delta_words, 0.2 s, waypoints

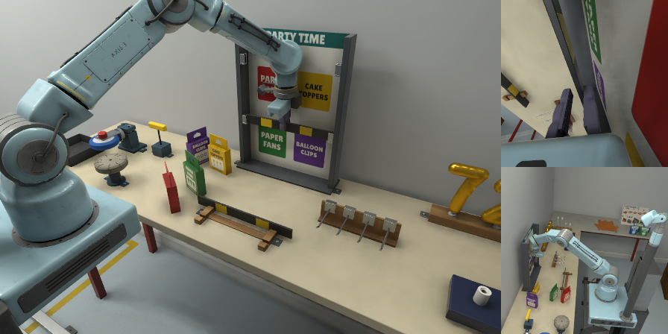R 98 406 925, 5 100 8, 52 -9 85, 18. Camera 598, -1 52 86, 100 3 0

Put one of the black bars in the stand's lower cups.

R up 18 near 1 tipaway 0
